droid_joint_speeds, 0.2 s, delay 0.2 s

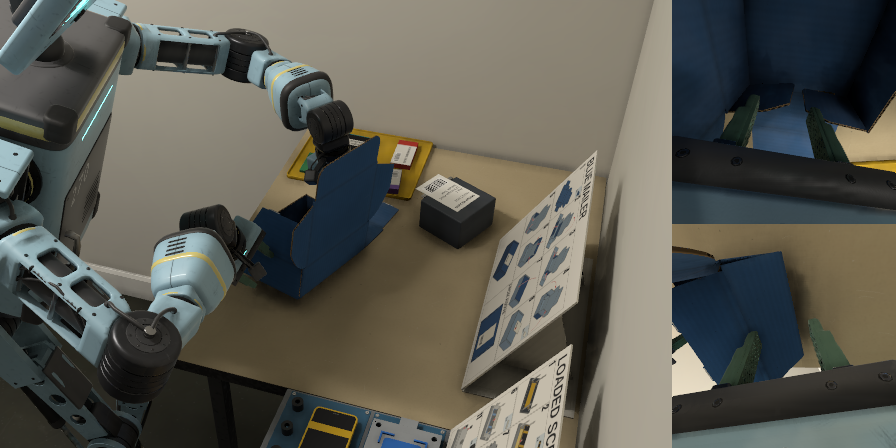R joints 87 36 -93 125 -133 59 -53, 391 -25 93, 29 47 -83, -44 -71 -55, 54. L joints 86 35 -77 91 69 -85 -74, 529 177 80, 9 -4 -100, -78 62 -9, 54. Torso joints 464. Base. Camera 627 -1142 1131, -6 77 -64, 100 8 0

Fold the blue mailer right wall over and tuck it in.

[-0.08, 0.41, 0.01, 0.46, -0.27, -0.18, 0.10, 0.46, 0.07, 0.01, 0.01, 0.17, -0.04, -0.10, 0.16, 0.52, 0.001, 0.003, 0.004, 0.01]
